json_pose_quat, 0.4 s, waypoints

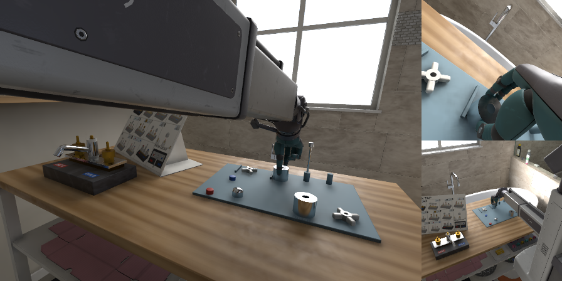R 856 -1 46, 0 0 -100, 100 8 0, 41, tips 15 18 122, 23 74 123, 6 75 123, -8 30 75, -17 32 66. Base. Camera 201 -141 273, 83 52 -22, 54 -84 3
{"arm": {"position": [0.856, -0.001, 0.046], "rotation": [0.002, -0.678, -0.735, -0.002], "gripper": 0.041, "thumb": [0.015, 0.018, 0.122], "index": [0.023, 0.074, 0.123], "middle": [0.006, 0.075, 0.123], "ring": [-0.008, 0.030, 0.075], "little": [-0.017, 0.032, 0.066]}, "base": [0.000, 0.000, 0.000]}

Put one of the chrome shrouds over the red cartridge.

{"arm": {"position": [0.854, 0.004, 0.064], "gripper": 0.026, "thumb": [0.016, 0.031, 0.119], "index": [0.022, 0.066, 0.122], "middle": [0.006, 0.066, 0.121], "ring": [-0.008, 0.028, 0.069], "little": [-0.016, 0.031, 0.060]}}
